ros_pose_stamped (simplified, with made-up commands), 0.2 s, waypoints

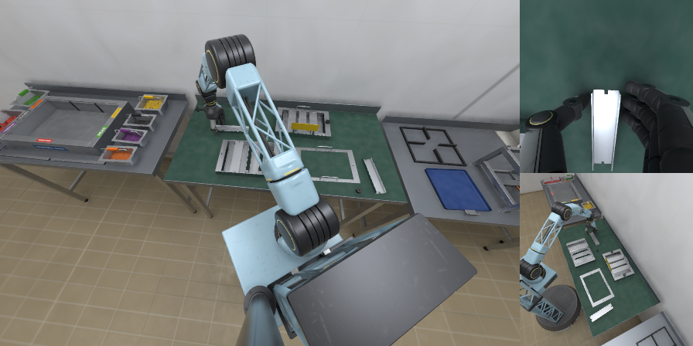R 870 49 24, 0 0 -100, 86 -50 0, 59, tips 0 -43 176, 30 39 178, 0 40 178, -30 40 178. Base. Camera 0 173 836, 46 -23 -86, -44 -90 0
pose: {position: {x: 0.8705, y: 0.0494, z: 0.0239}, orientation: {x: -0.867, y: -0.499, z: 0.002, w: 0.001}}
gripper: {position: 0.0593}
thumb: {thumb_x: 0.0000, thumb_y: -0.0427, thumb_z: 0.1760}
index: {index_x: 0.0303, index_y: 0.0394, index_z: 0.1781}
middle: {middle_x: 0.0000, middle_y: 0.0399, middle_z: 0.1782}
ring: {ring_x: -0.0303, ring_y: 0.0403, ring_z: 0.1781}
base: {forward: 0.0000, left: 0.0000, turn_left: 0.000}

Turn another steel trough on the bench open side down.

pose: {position: {x: 0.8700, y: 0.0510, z: 0.0228}, orientation: {x: -0.864, y: -0.503, z: -0.001, w: 0.004}}
gripper: {position: 0.0607}
thumb: {thumb_x: 0.0000, thumb_y: -0.0432, thumb_z: 0.1761}
index: {index_x: 0.0303, index_y: 0.0405, index_z: 0.1782}
middle: {middle_x: 0.0000, middle_y: 0.0407, middle_z: 0.1785}
ring: {ring_x: -0.0303, ring_y: 0.0405, ring_z: 0.1782}
